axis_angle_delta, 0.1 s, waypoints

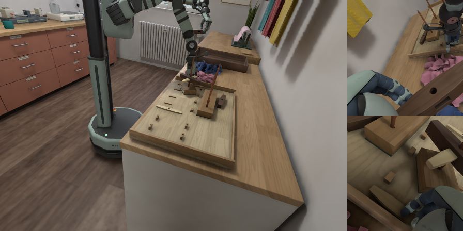R 533 -317 836, 42 17 -89, -41 -84 -35, 27, tips 13 12 105, 13 65 105, 6 36 63, -8 34 56. L 618 24 1073, -17 -9 -98, -44 90 0, 18, tips 12 -23 105, 19 -54 106, 6 -54 105, -9 -36 47. Base. Camera 236 -1305 1255, 16 81 -57, 99 -11 12

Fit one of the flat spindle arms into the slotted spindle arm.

right position: -3.4 1.0 0.0; rotation: 0.69 0.69 -0.22 0.4; gripper: 2.8; thumb: 0.0 0.0 0.0; index: -0.1 0.3 0.0; middle: 0.0 0.0 0.0; ring: 0.0 0.0 -0.1
left position: 0.0 0.0 0.0; rotation: -0.98 -0.21 -0.05 0.3; gripper: 0.3; thumb: 0.4 -2.9 -1.2; index: -0.2 1.7 -0.6; middle: -0.1 1.3 -0.6; ring: 0.0 0.0 0.0
base: 0.0 0.1 0.1
